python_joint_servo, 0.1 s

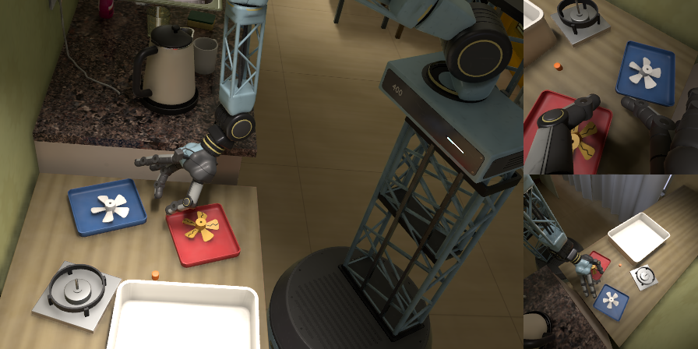R joints 34 66 5 116 -29 -40 77, 674 -223 890, 64 5 -77, 14 -99 5, 35, tips 0 -30 176, 30 124 157, 0 28 178, -30 124 157. Torso joints 763. Camera 1074 685 1974, -44 -58 -69, -87 47 16
arm.servo_j([0.589, 1.160, 0.095, 2.031, -0.506, -0.693, 1.338])
arm.gripper.move(0.035)
arm.move_thumb(0.000, -0.030, 0.176)
arm.move_index(0.030, 0.124, 0.157)
arm.move_middle(0.000, 0.028, 0.178)
arm.move_ring(-0.030, 0.124, 0.157)
torso.move(0.763)

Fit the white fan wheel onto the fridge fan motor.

arm.servo_j([0.674, 1.167, 0.153, 1.899, -0.780, -0.511, 1.427])
arm.gripper.move(0.036)
arm.move_index(0.030, 0.125, 0.157)
arm.move_middle(0.000, 0.029, 0.178)
arm.move_ring(-0.030, 0.125, 0.157)
